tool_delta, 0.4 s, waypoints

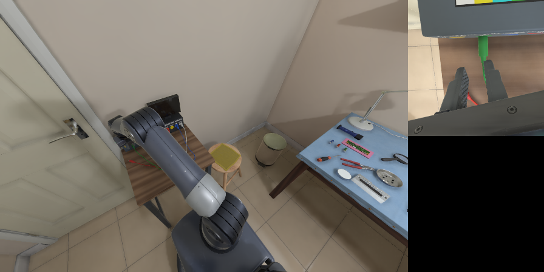R -453 657 528, -19 96 19, 68 -1 73, 23. Base. Camera 743, 0 73 68, 100 0 0

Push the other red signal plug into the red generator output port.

R455471495514499451500 B500500500
